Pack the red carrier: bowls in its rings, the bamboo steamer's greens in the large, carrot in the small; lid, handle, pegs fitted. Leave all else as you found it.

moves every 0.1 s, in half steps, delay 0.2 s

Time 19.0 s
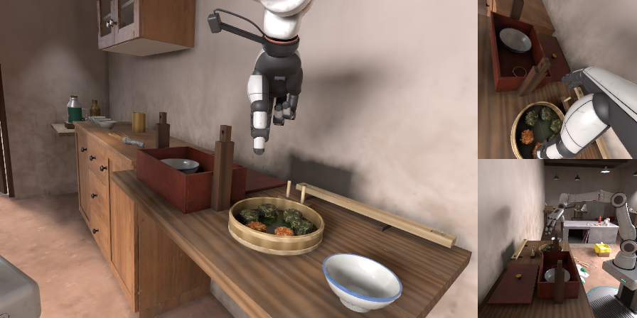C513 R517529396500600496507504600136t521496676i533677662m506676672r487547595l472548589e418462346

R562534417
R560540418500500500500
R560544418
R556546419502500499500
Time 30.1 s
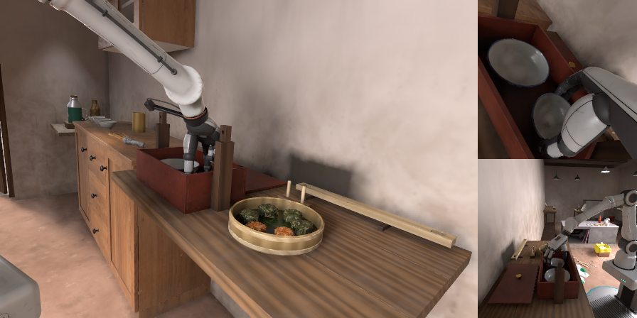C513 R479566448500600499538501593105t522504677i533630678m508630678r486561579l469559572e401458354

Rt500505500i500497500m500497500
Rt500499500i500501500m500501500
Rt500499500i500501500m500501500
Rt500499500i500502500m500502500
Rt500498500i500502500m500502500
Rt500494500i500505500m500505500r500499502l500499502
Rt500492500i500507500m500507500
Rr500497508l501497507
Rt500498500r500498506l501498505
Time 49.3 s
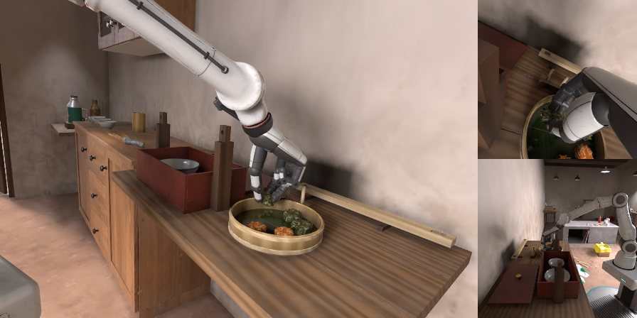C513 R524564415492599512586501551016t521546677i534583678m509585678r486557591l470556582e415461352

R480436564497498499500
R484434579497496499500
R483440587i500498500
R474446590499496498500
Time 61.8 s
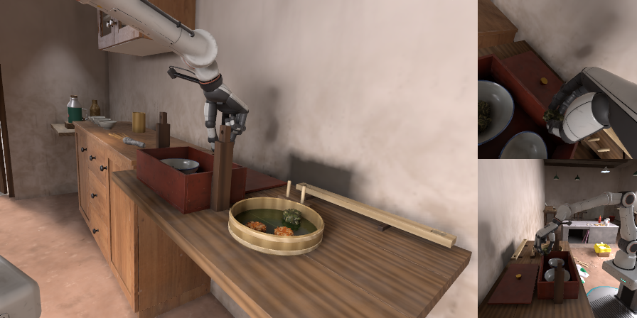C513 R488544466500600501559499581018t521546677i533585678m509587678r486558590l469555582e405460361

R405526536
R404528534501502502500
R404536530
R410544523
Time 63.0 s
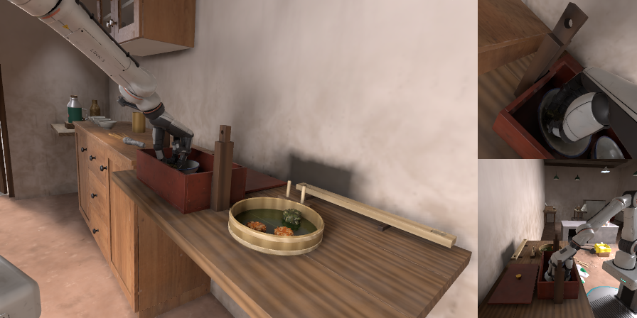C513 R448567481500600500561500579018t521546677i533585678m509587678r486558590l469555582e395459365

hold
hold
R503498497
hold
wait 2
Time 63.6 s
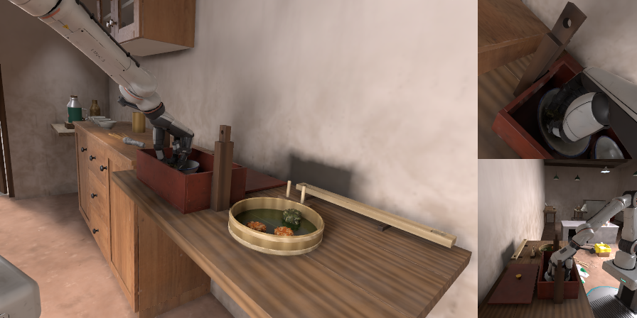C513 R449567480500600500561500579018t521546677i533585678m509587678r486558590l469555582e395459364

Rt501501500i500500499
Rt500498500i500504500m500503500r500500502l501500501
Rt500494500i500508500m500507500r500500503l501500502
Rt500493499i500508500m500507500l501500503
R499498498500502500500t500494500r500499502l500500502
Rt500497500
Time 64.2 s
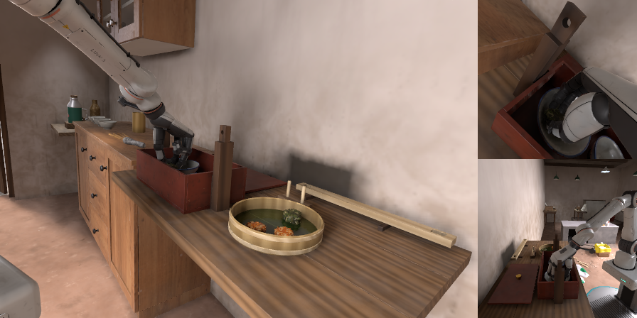C513 R449567480500600500561500579024t521544677i533589678m509590678r486558592l470555583e395459364

Ri500501500
hold
R501486497
R501462497
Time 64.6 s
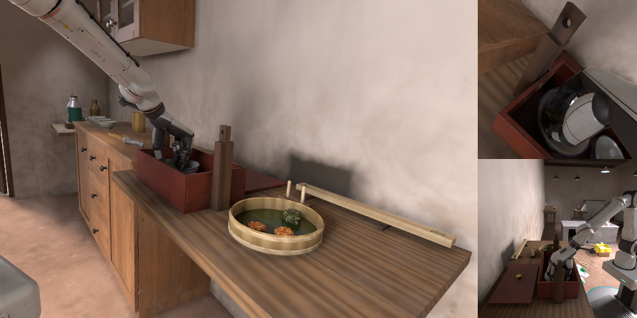C513 R449567480500600500562500578034t521538677i534594678m509594678r486557594l470555585e395459365

R514442492502496499500
R536436483499488498500
R559442476499480498500
R571452472500476500500
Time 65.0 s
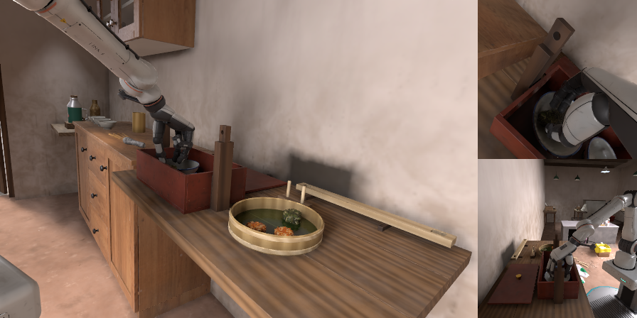C513 R450560480500600501561499579035t521538677i534594678m509594678r486557594l470555585e394458362

R577460467500476500500
R581466465500474500500
R582468463500472500500
R585470459499468498500
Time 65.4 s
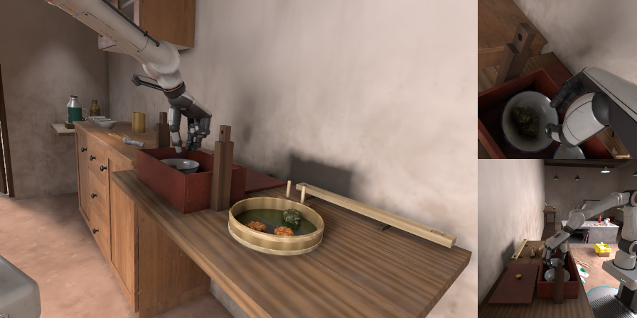C513 R464549474501600501547499588035t521538677i534594678m509594678r486557594l470555585e397458359

R587474454499466498500
R586478451499466498500
R587482448497466499500
R582492446497466499500
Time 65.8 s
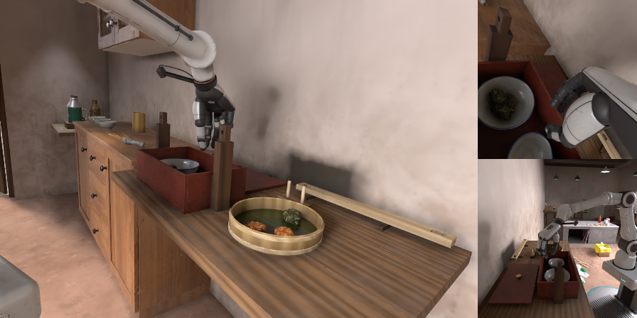C513 R482543466501600501524499597035t521538677i534594678m509594678r486557594l470555585e406460361

R579500440499466498500
R575506435500466500500
R572512432498466501500
R569522431497464499500
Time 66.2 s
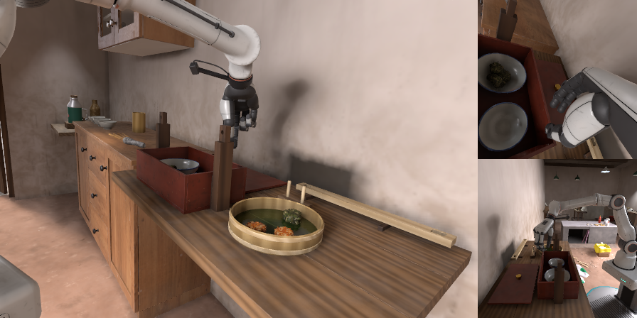C513 R501540455502600501498499600035t521538677i534594678m509594678r486557594l470555585e420465363

R565530431497466499500
R563536425496466500500
R560538424496466500500
R560540424497468499500
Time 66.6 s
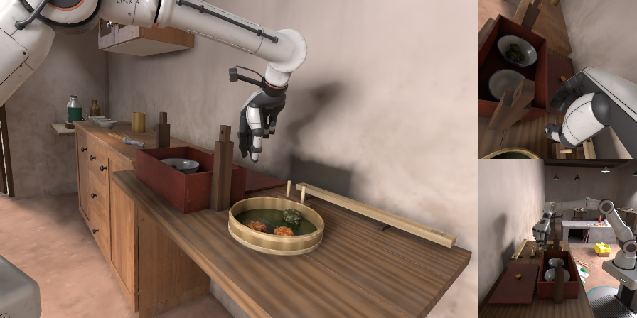C513 R516544440503600502472498596035t521538677i534594678m509594678r486557594l470555585e435475364

R560544424497468499500
R557544428496470500500
R551542434496474500500
R542532449496482500500
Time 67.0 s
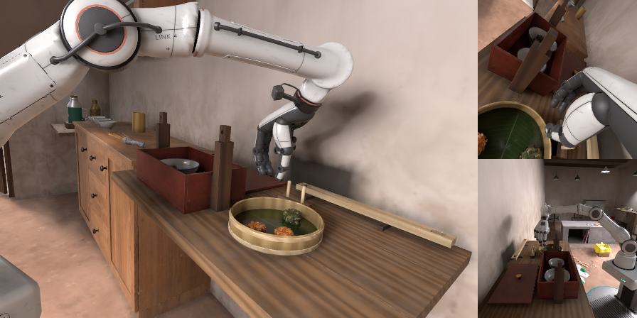C513 R530553424503600503449499586035t521538677i534594678m509594678r486557594l470555585e451489362

R529522465496488500500
R519516473496490500500
R510512483e530586505
R500508494e517546506
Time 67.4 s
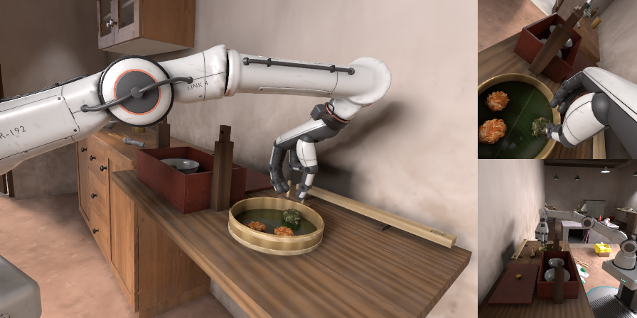C513 R540560412503600503436500577035t521538677i534594678m509594678r486557594l470555585e466514361

R494502500
hold
Rt500499500i500502500m500502500
R497512499t500494500i500506500m500506500e498486501
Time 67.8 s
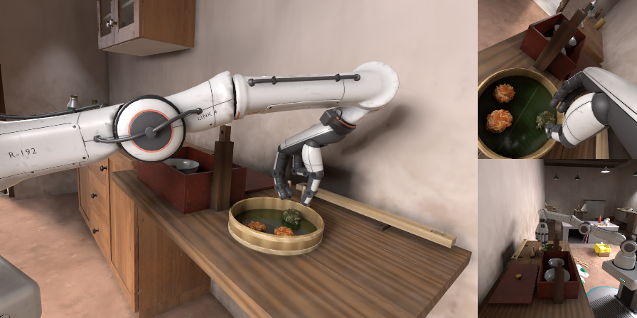C513 R542561410503600502435500576035t521538677i534594678m509594678r486557594l470555585e468520361

R497526499e493468499
R497534499e493468499
R497534499e495476498
R497534499e497484499
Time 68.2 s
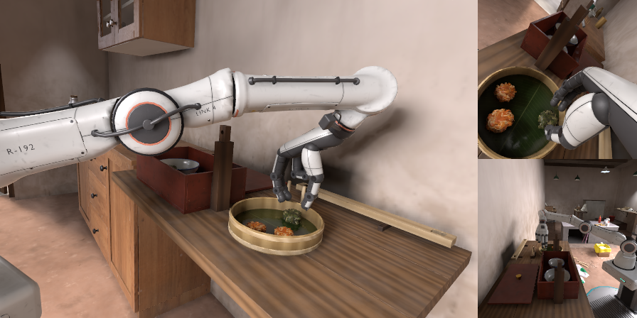C513 R541564410503600502435500576044t521534677i534599678m509599678r486557594l470555585e466517361

R497532499500498500500e496494501
R497520499
hold
hold
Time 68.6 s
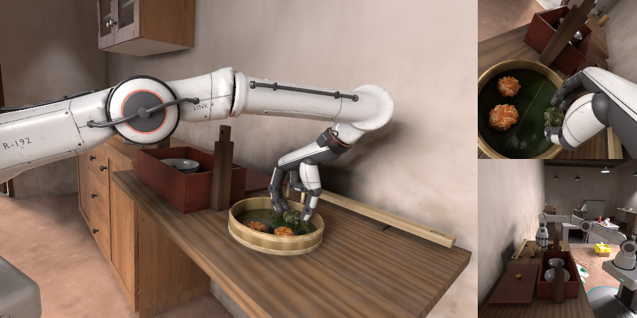C513 R541572410502600501435501576046t521532677i534600678m509600678r486557594l470555585e465513361

hold
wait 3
R496498501
hold
hold
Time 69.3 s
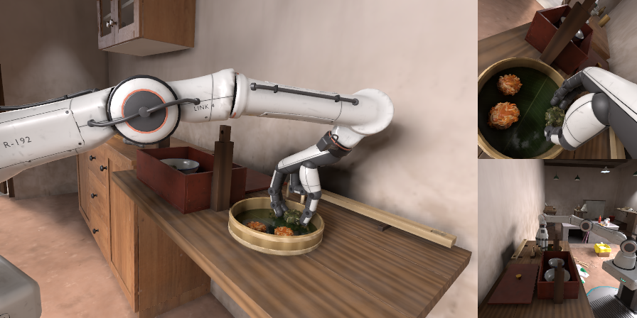C513 R541573410503600502434500575046t521532677i534600678m509600678r486557594l470555585e466513361

hold
Rt501505500i500497500m500496500
Rt501510500i500491500m500491500
Rt500512500i500489500m500488500
Rt500511500i500489500m500488500
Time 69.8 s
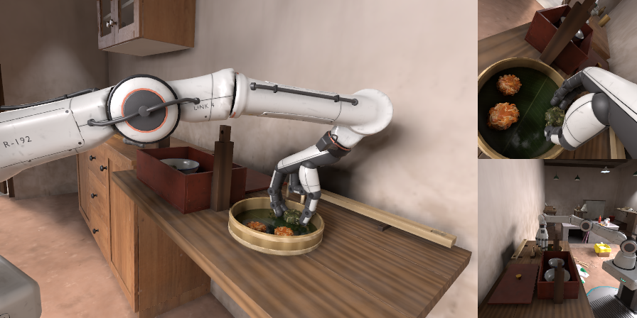C513 R541573410502600502434500575045t521533677i534600678m509599678r486557594l470555585e465513361

Rt500500499i500499500m500499500
Rt500502499i500499500m500499499r500500499l501500498
R497496499t500503499i500499500m500498499r500501498
R497486499r500501497l500501498
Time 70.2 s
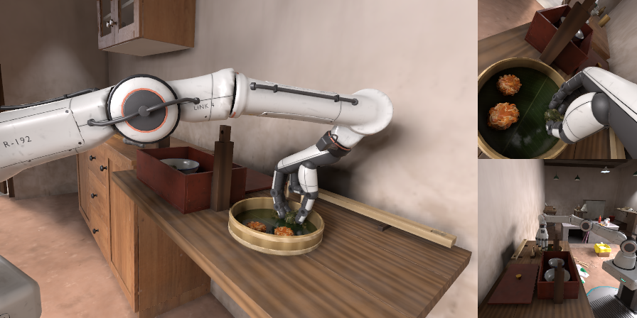C513 R541573410503600502434500575023t522544677i534588678m509588678r486557594l470555585e465513361

R497474499
R496464500l500500499
R496460500
R497466499
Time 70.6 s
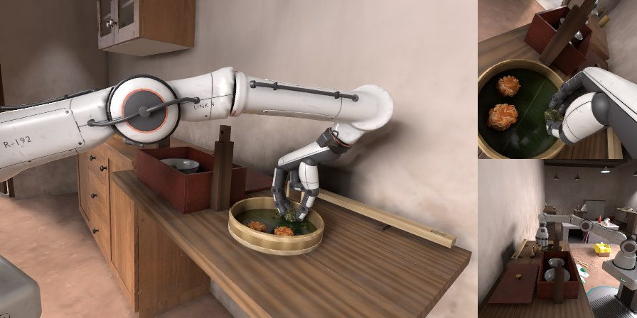C513 R541570410503600502434501575021t522545676i534587678m509588678r486558591l469556582e466513361

R497476499
hold
R496494500
hold
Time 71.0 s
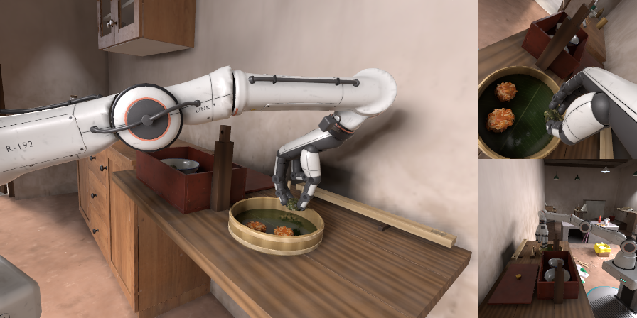C513 R541564410503600502434501575021t522545676i534587678m509588678r486558591l470556582e467517361

hold
R478478515500502500500
R458458534
R442444549
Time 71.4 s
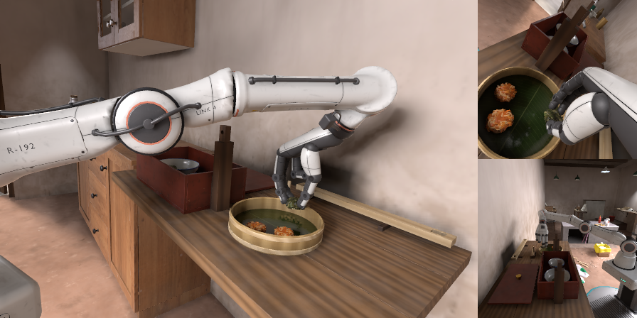C513 R541563410503600502434501575021t522545676i534587678m509587678r486558591l470556582e467517362

R434446557499502498500
R429450559
R427452559500502500500
R426460562501504502500
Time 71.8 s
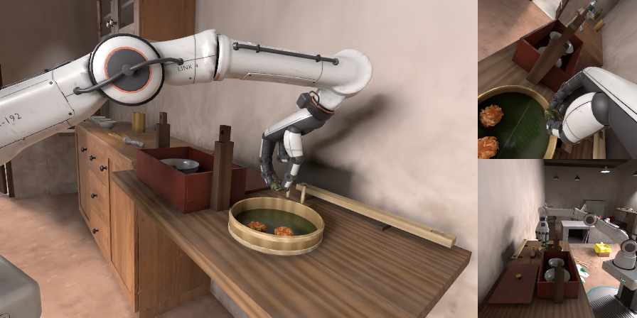C513 R530554420503600501435501576021t522545676i534587678m509587678r486558591l470556582e456497364

R423464565
R422472564503504501500
R422478564503504501500
R418484565501504502500
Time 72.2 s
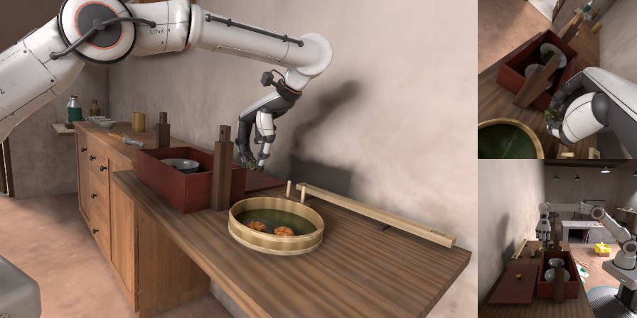C513 R514545434502600500437501578021t522545676i534587678m509587678r486558591l470556582e444483368

R419490567501504502500
R419496567503506501500
R422504564502506499500
R421512562500504500500
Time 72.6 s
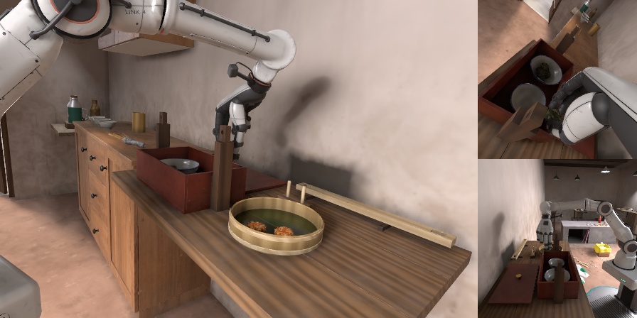C513 R497542449501600500440501580020t522545676i534587678m509587678r486558591l470556582e433475370

R422518564501504502500
R424526563503506501500t500503501i500495500m500496500r500500503l500500503
R426534562503506501500
R429544559503504501500t500503500
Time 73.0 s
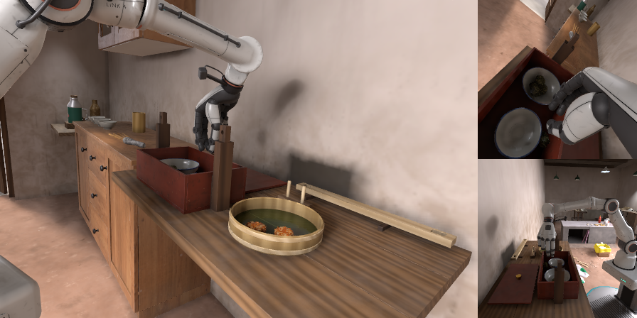C513 R478546465501600499443502582019t522546676i534587678m509586678r486558591l470556582e422470374

R435552554503504501500r499500500l501500499
R453554538r500500501l501500500
R478532515
R498510501
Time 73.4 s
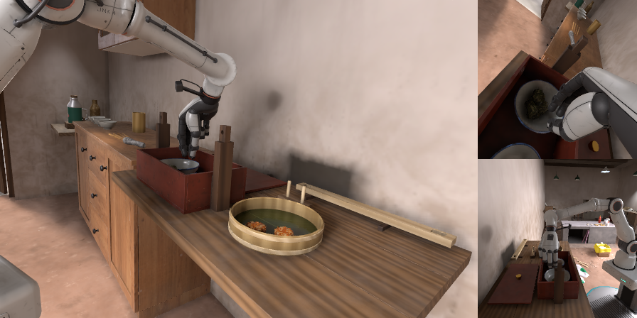C513 R464555476500600498446501584011t522550676i534582678m509583678r486558593l470556584e418470377

hold
hold
hold
R500488496500510500500
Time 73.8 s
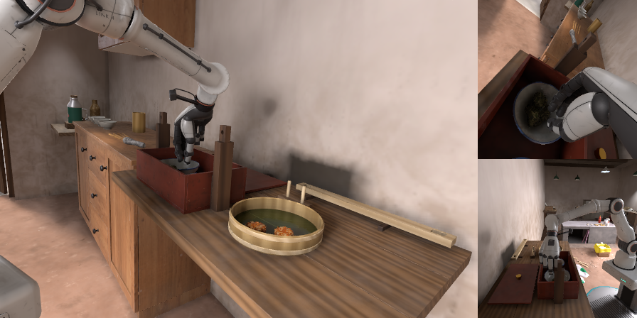C513 R462559479500600499446501584011t522550676i534582678m509583678r486558594l470556585e418470378

R504476494500520500500
R505468491502526499500
R507466491502528499500
R507464491500530500500
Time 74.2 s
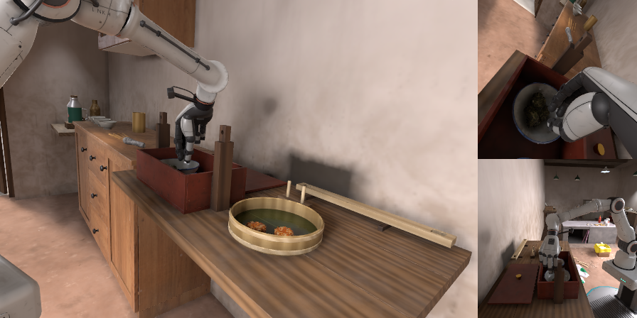C513 R462557478500600499453501588011t522550676i534582678m509583678r486558594l470556585e416469376

R507464491500530500500
R503470492501524497500
R502480495501518497500
R501488497
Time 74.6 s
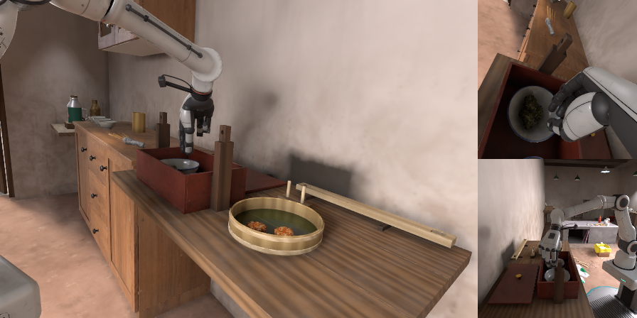C513 R464549476499600500474500597011t522550676i534582678m509583678r486558594l470556585e411464370

R501496497500502500500
hold
hold
hold
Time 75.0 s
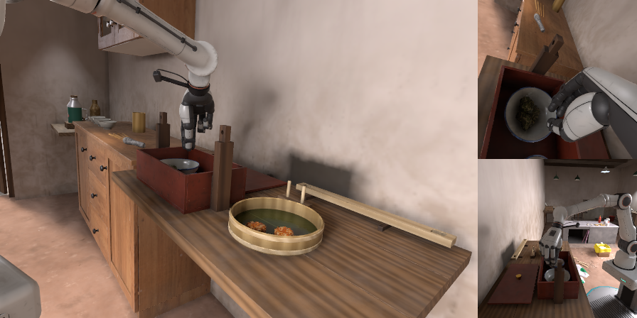C513 R464547476500600500482500598011t522550676i534582678m509583678r486558594l470556585e409463368

hold
R500498496
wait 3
Rt499498501i500504501m500499500
Rt499486503i499518504m499489490
Rt499466504i498540504m498476465
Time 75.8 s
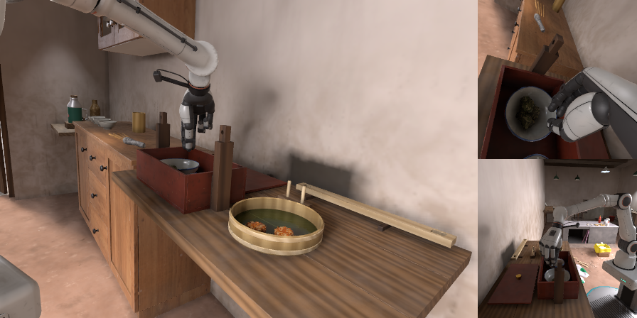C513 R464547476500600500482500598011t522550676i534582678m509583678r486558594l470556585e409463367

Rt501453502i494545501m499480444
Rt501458498i491536497m501494447
Rt501474496i493520496m502501470
Rt500483496i494514496
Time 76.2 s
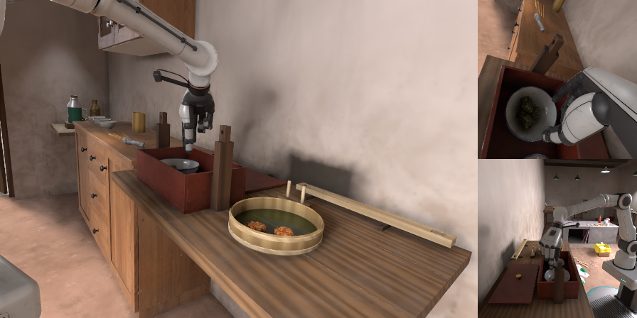C513 R464547476500600500482500598053t521516681i531622683m507559639r486558594l470556585e409463367

Ri497510496m500501495
hold
hold
hold
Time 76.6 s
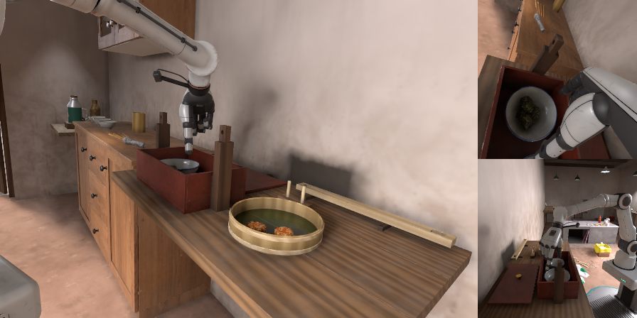C513 R464547476500600500482500598095t522486676i522644678m509560608r486558594l470556585e409463367

hold
R505496496500512500500t499509501i499498500
R510494492500522500500t499514501i499493500
R511492489502530499500t500515501i500493499
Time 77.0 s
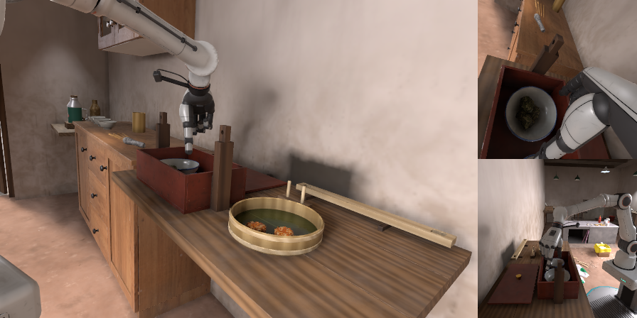C513 R465547476500600500483500599095t522485675i522642678m508562606r486558594l470556585e409463367

R513494488502534499500t500512500i500494498
R513492488499536498500t500512500i500493499
R513492490499536498500t500512500i500489500
R512492491499536498500t500512500i500487500
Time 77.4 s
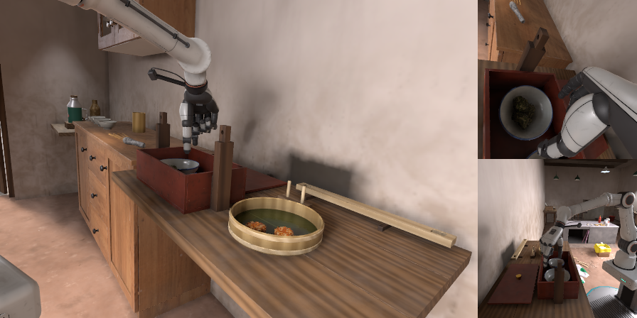C513 R467546474499600500507500600071t521504677i521631678m508562606r486558594l470556585e405461364

R511492489499536498500t500511500i500487500
R511492489499534498500t500510500i500488500
R511492489499534498500t500509500i500488500
R511492489499536498500t500509500i500490500
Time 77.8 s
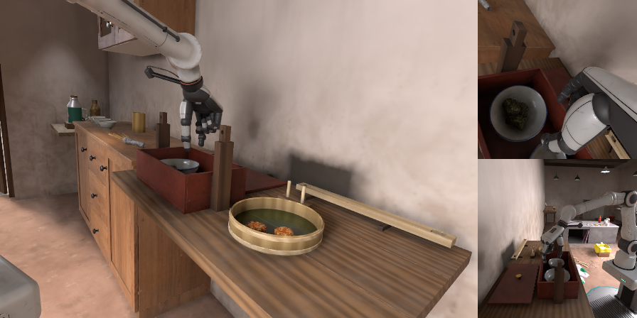C513 R470545472499600500534501594048t521519677i521615678m508562606r486558594l470556585e401459360

R512492491499536498500t500502500i500495500
R512492491499534496500t500502500i500497500
R512494491499536496500i500498500
R510494492499536498500t501509499i501490499m500500497r500500497l500500498
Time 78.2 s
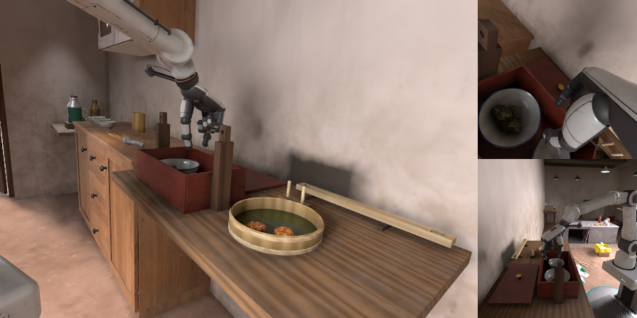C513 R473543470499600500558501581035t521527677i522605678m508561605r486558594l470556585e399458358

R512494491497536499500t500502500i500499500m500501500r500499500l500499500
R512494491497534499500t500509499i500493499m500500498r500500498l500500498
R512496491497534497500t500498500i499504500m500500502r500500501l500500501
R513496488497534497500
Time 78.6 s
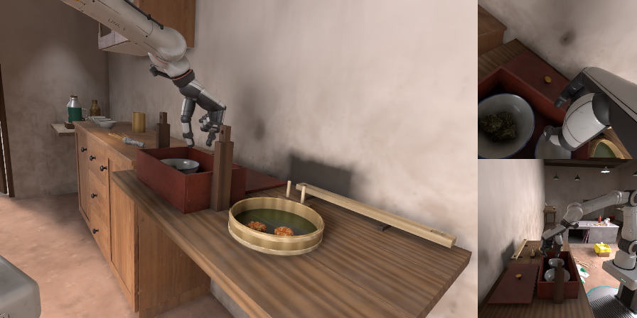C513 R475542468500600499578501562028t521532676i522600678m509562604r486557593l470555584e397458359

R513496488497536499500
R513496490497536499500
R513496490497536499500
R512498491496536500500
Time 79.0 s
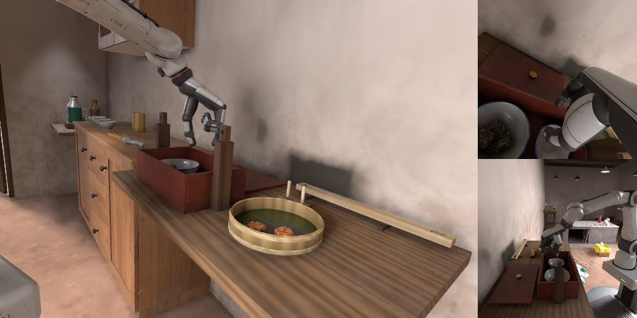C513 R478542466500600498592501539030t521530676i522603678m509561605r486557594l469555585e398458361

R513498488496536500500
R513500488497536499500
R513498490497536499500
R513500490496536500500
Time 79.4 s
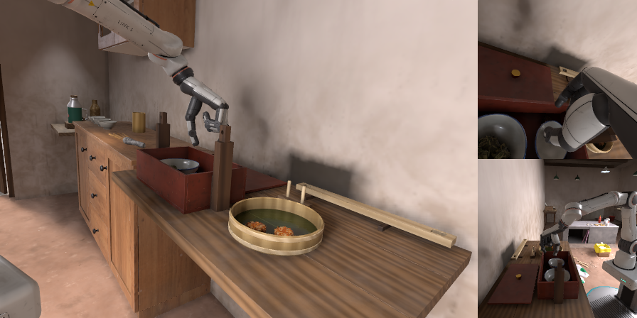C513 R481541464500600497599501513031t521530676i522603678m509561605r486557594l469555585e399460366

R514502488496536500500
R514502488496534500500
R514502488496534500500
R516504487496536500500
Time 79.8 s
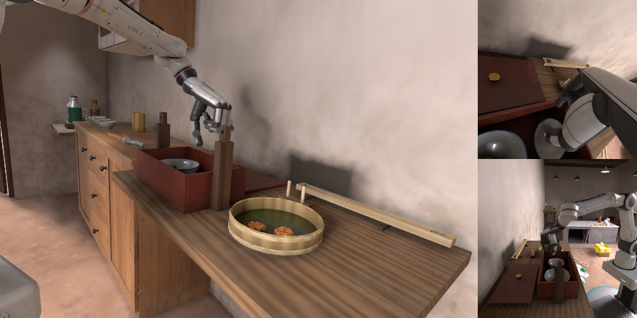C513 R484541462499600496599500485031t521530676i522603678m509561605r486557594l469555585e402463373

R516506487496536500500
R516508487496536500500
R514510488496536500500
R514510488496534500500
